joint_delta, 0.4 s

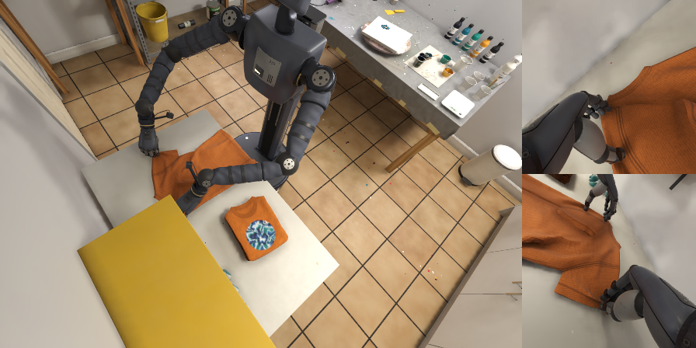R joints 47 43 -61 79 77 -44 -24, 604 -207 18, 4 4 -100, 69 72 5, 0, tips 16 39 125, 22 51 126, 4 48 126, -12 47 121, -27 50 110. L joints 58 20 -71 64 35 -52 42, 687 98 19, 2 0 -100, -99 16 -2, 70, tips 15 -4 124, 21 -89 126, 4 -89 125, -13 -90 122, -28 -90 109. Torso joints 705. Base. Camera 812 458 1040, -42 -21 -89, -65 75 13

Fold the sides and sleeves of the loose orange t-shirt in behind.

R509495509470545482432501t505540477i496476488m501488493r500500500l500500500 L500500500499500501500501t500500500i500500500m500500501r500500500l500499500 B500500500
